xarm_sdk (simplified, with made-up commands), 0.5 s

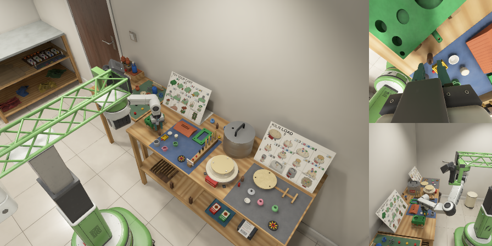R 685 115 884, 0 0 -100, 86 -51 0, 33. Base. Camera -184 -986 2305, 51 49 -71, 66 -75 -4
arm.set_servo_cartesian([685.1, 115.0, 883.9, 179.8, -0.1, 59.5])
arm.set_gripper_position(296)
base.move(0.0, 0.0, 0.0)

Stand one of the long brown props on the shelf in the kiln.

arm.set_servo_cartesian([683.5, 115.0, 845.1, 179.8, -0.1, 59.5])
